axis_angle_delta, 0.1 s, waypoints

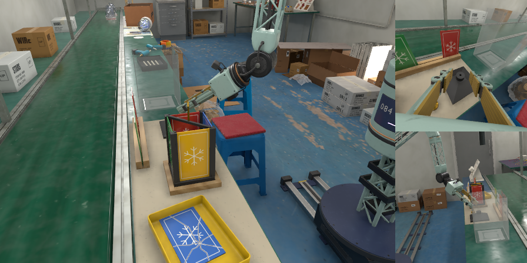R 877 -229 113, 64 -49 -58, -61 -80 0, 57. Base. Camera 1063 739 551, -20 -85 -49, -97 24 -2

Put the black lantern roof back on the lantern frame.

position: 2.2 -1.6 -3.5
base: 0.0 0.0 0.0
